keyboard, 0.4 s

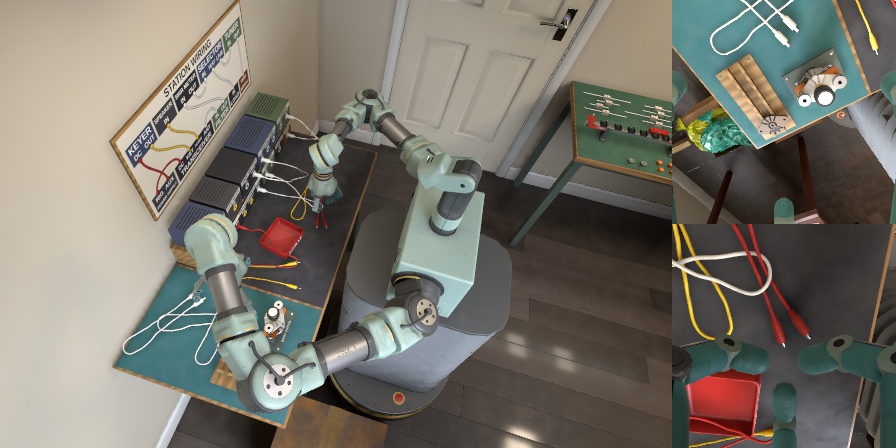R 9 1091 817, -1 100 -1, 64 0 -76, 24, tips 0 -20 132, 17 10 132, -17 10 132. L -198 880 394, 0 100 0, 29 0 96, 142, tips 0 82 147, 71 -41 147, -71 -41 147. Base. Camera 1190, 4 83 56, 100 -5 0

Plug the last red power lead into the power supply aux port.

R> d1 q1 x1
